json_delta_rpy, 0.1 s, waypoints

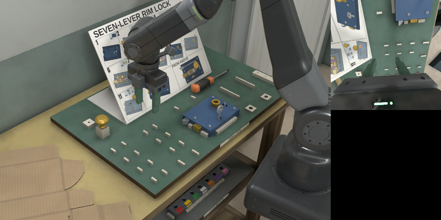R 519 48 944, -1 0 -100, -98 20 1, 55. Base. Camera -36 885 1694, 40 -68 -61, -85 -52 2

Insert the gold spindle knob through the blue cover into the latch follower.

{"arm": {"position": {"x": 62.2, "y": 52.8, "z": -4.2}, "rotation": {"roll": 0.1, "pitch": -0.4, "yaw": -0.4}, "grip": 0.49}, "base": {"forward": 0.0, "left": 0.4, "turn_left": 0.0}}
